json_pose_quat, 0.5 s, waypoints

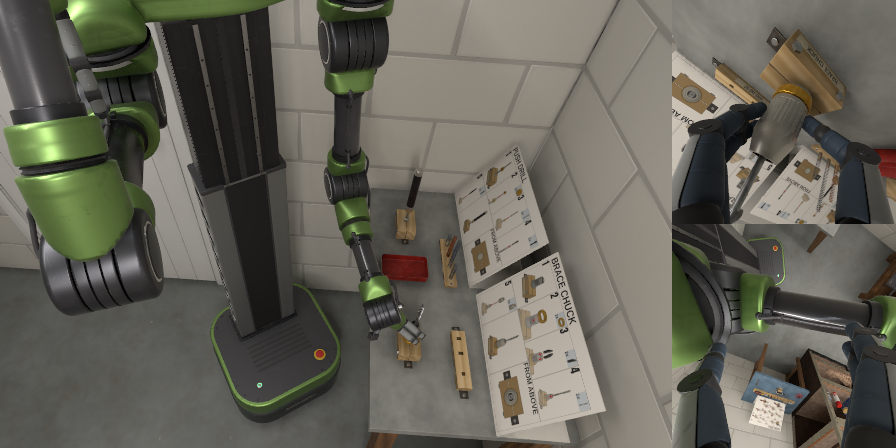R 213 -267 1704, 0 0 -100, 100 0 0, 126, tips 0 -75 146, 12 74 147, -12 74 147. L 439 258 893, 32 54 -78, -93 1 -37, 39, tips 0 28 144, 12 -26 146, -12 -31 147. Camera 796 -236 2034, -53 34 -78, 49 87 4
{"right": {"position": [0.213, -0.267, 1.704], "rotation": [0.001, -0.707, -0.707, 0.000], "gripper": 0.126, "thumb": [0.000, -0.075, 0.146], "index": [0.012, 0.074, 0.147], "middle": [-0.012, 0.074, 0.147]}, "left": {"position": [0.439, 0.258, 0.893], "rotation": [0.324, -0.702, 0.631, 0.065], "gripper": 0.039, "thumb": [0.000, 0.028, 0.144], "index": [0.012, -0.026, 0.146], "middle": [-0.012, -0.031, 0.147]}}

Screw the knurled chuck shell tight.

{"right": {"position": [0.212, -0.266, 1.705], "rotation": [0.001, -0.708, -0.707, 0.000]}, "left": {"position": [0.438, 0.262, 0.892], "rotation": [0.318, -0.317, 0.889, -0.097], "gripper": 0.024, "thumb": [0.000, 0.003, 0.135], "index": [0.012, -0.007, 0.140], "middle": [-0.012, -0.006, 0.139]}}
